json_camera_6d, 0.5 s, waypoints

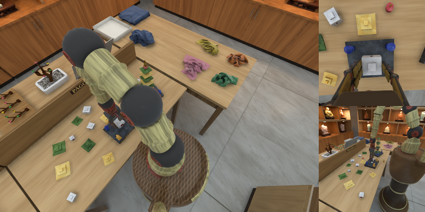R -290 112 1035, 1 50 87, 63 -68 39, 59. Base. Camera 1829, 0 -50 -87
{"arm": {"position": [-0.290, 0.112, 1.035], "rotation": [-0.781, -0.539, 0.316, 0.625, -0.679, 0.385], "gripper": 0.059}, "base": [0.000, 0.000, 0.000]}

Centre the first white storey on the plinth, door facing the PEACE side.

{"arm": {"position": [-0.290, 0.129, 1.058], "rotation": [-0.785, -0.536, 0.310, 0.619, -0.680, 0.393], "gripper": 0.049}, "base": [0.000, 0.000, 0.000]}
